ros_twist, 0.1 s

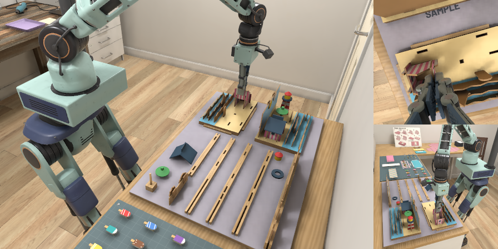R 457 385 106, 0 1 -100, 0 -100 -1, 2. Base. Camera 718 -564 662, -37 71 -60, 88 47 1

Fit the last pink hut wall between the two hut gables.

twist: {linear: {x: 0.004, y: 0.002, z: -0.022}, angular: {x: 0.00, y: 0.00, z: 0.00}}
gripper: {position: 0.000}
cmd_vel: {linear: {x: 0.000, y: 0.000}, angular: {z: 0.00}}
